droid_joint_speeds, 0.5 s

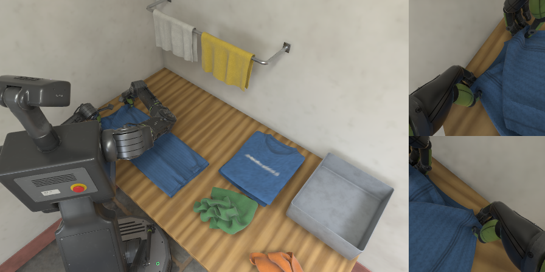R joints 52 27 -50 62 62 -53 -17, 632 -173 816, 2 1 -100, 80 60 2, 4, tips 16 43 121, 21 61 124, 4 63 124, -13 60 121, -28 62 109. L joints 42 5 -58 84 3 -89 68, 529 -6 815, 0 -1 -100, -98 -22 0, 4, tips 17 -42 122, 21 -61 124, 4 -61 125, -13 -59 122, -28 -61 109. Torso joints 433. Base. Camera -589 -350 1924, 63 -13 -76, -21 -98 0

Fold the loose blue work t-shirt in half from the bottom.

[-0.01, 0.01, 0.00, 0.02, 0.00, 0.00, 0.00, 1.00, 0.002, 0.016, -0.010, -0.002, -0.011, -0.005, 0.001, -0.008, -0.002, 0.000, -0.003, 0.000, 0.000, -0.003, 0.000, -0.01, 0.00, 0.00, 0.00, -0.01, 0.00, 0.00, 1.00, 0.004, -0.021, -0.013, 0.001, 0.013, -0.005, -0.001, 0.007, -0.004, 0.000, 0.003, 0.000, 0.000, 0.000, 0.000, 0.000, 0.000, 0.000, 0.000]
